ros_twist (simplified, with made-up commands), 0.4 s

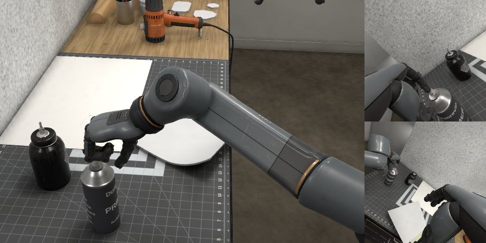R 479 -282 1296, 0 0 -100, 100 0 0, 96, tips 17 -13 122, 29 106 123, 6 107 125, -18 107 121. L 810 -34 1065, 20 -2 -98, -98 -1 -20, 17, tips 17 -23 124, 26 -69 125, 6 -44 75, -13 -40 67. Camera 621 533 1587, 7 -80 -60, -100 -9 0

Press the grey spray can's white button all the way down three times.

right_twist: {linear: {x: 0.000, y: 0.000, z: 0.000}, angular: {x: 0.00, y: 0.00, z: 0.00}}
right_gripper: {position: 0.096}
right_thumb: {thumb_x: 0.000, thumb_y: 0.000, thumb_z: 0.000}
right_index: {index_x: 0.000, index_y: 0.000, index_z: 0.000}
right_middle: {middle_x: 0.000, middle_y: 0.000, middle_z: 0.000}
right_ring: {ring_x: 0.000, ring_y: 0.000, ring_z: 0.000}
left_twist: {linear: {x: -0.003, y: 0.002, z: -0.056}, angular: {x: 0.00, y: 0.00, z: 0.00}}
left_gripper: {position: 0.017}
left_thumb: {thumb_x: 0.000, thumb_y: 0.000, thumb_z: 0.000}
left_index: {index_x: 0.000, index_y: 0.000, index_z: 0.000}
left_middle: {middle_x: 0.000, middle_y: 0.000, middle_z: 0.000}
left_ring: {ring_x: 0.000, ring_y: 0.000, ring_z: 0.000}
